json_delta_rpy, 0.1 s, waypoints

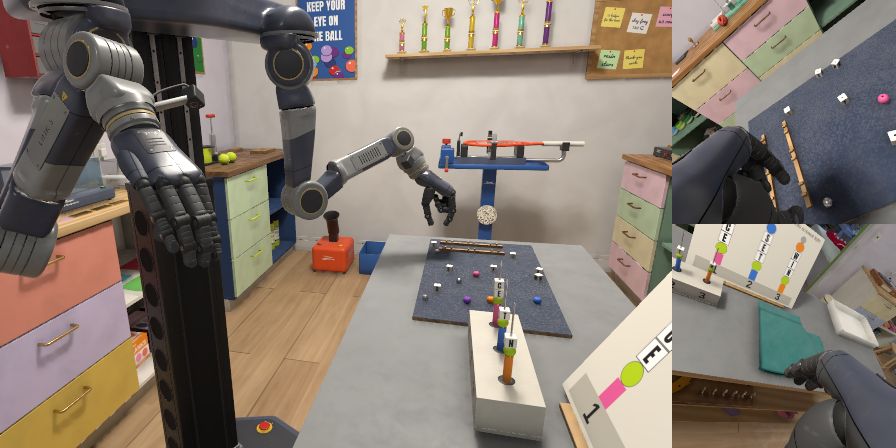R 355 -239 250, 0 0 -100, 100 0 0, 96, tips 15 -12 123, 21 106 124, 4 106 125, -13 107 122, -28 104 102. L 297 524 96, 0 0 -100, -85 -52 0, 13, tips 15 -27 125, 15 -66 125, 7 -44 74, -10 -40 66, -22 -39 59. Base. Camera 826 -493 412, -64 72 -28, 75 66 -2

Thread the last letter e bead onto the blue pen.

{"right": {"position": {"x": 0.0, "y": -0.6, "z": -0.1}}, "left": {"position": {"x": -21.5, "y": 25.4, "z": -24.5}, "rotation": {"roll": -0.1, "pitch": 0.3, "yaw": -3.8}, "grip": 0.14, "thumb": {"thumb_x": 0.1, "thumb_y": 0.7, "thumb_z": 0.0}, "index": {"index_x": -0.4, "index_y": -0.8, "index_z": 1.0}, "middle": {"middle_x": -0.1, "middle_y": 0.1, "middle_z": 0.0}, "ring": {"ring_x": -0.2, "ring_y": -0.2, "ring_z": -0.2}, "little": {"little_x": 0.2, "little_y": -0.2, "little_z": -0.8}}, "base": {"forward": 0.1, "left": -0.1, "turn_left": 0.0}}
